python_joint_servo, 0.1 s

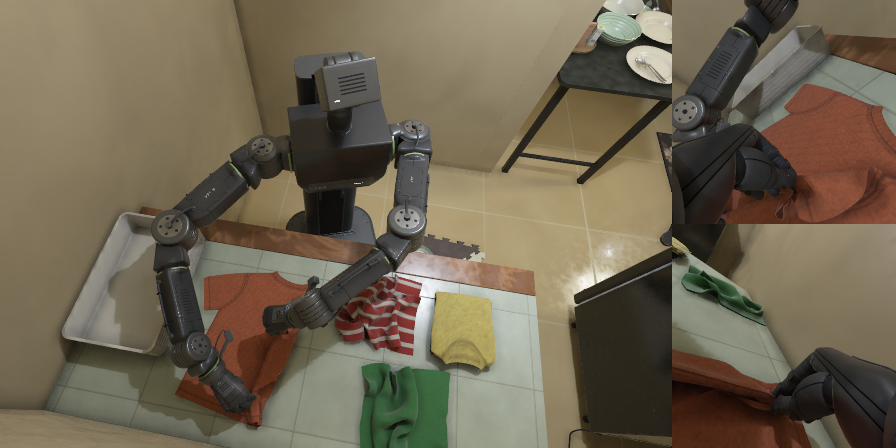R joints 86 57 -95 69 131 -34 -43, 663 -316 891, 23 26 -94, 79 51 34, 0, tips 12 36 105, 18 43 106, 4 36 104, -11 38 102, -23 40 92. L joints 97 -13 -95 50 125 -62 -45, 494 -224 938, 0 1 -100, 19 98 1, 0, tips 12 -37 105, 16 -42 105, 1 -41 106, -11 -38 103, -23 -40 92. Torso joints 620. Base. Camera 735 -135 1909, -45 9 -89, 15 99 2
right.servo_j([1.506, 0.991, -1.653, 1.202, 2.280, -0.602, -0.755])
right.gripper.move(0.000)
right.move_thumb(0.012, 0.036, 0.105)
right.move_index(0.018, 0.043, 0.106)
right.move_middle(0.004, 0.036, 0.104)
right.move_ring(-0.011, 0.038, 0.102)
right.move_little(-0.023, 0.040, 0.092)
left.servo_j([1.697, -0.220, -1.659, 0.876, 2.174, -1.074, -0.785])
left.gripper.move(0.000)
left.move_thumb(0.012, -0.037, 0.105)
left.move_index(0.016, -0.042, 0.105)
left.move_middle(0.001, -0.041, 0.106)
left.move_ring(-0.011, -0.038, 0.103)
left.move_little(-0.023, -0.040, 0.092)
torso.move(0.620)
base.move(0.000, 0.000, 0.000)

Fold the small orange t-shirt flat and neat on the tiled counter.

right.servo_j([1.479, 1.010, -1.641, 1.219, 2.295, -0.561, -0.748])
right.move_thumb(0.016, 0.066, 0.088)
right.move_index(0.016, 0.023, 0.097)
right.move_middle(0.004, 0.031, 0.101)
right.move_ring(-0.011, 0.039, 0.102)
left.servo_j([1.694, -0.217, -1.666, 0.898, 2.163, -1.041, -0.754])
left.move_thumb(0.015, -0.063, 0.093)
left.move_index(0.016, -0.029, 0.099)
left.move_middle(0.004, -0.033, 0.102)
left.move_little(-0.024, -0.040, 0.092)
